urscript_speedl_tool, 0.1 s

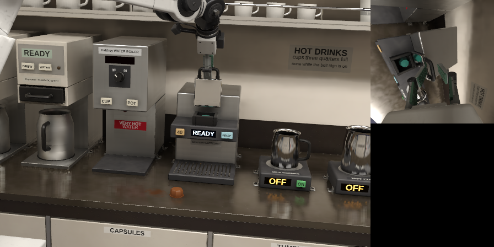R 80 206 1492, 9 80 60, 11 -61 79, 31. Camera 534, 1 24 97, 100 -4 0

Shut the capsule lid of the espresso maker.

speedl(in_tool([-0.001, -0.020, -0.009, 0.00, 0.03, -0.03]), a=5)
rq_move(193)
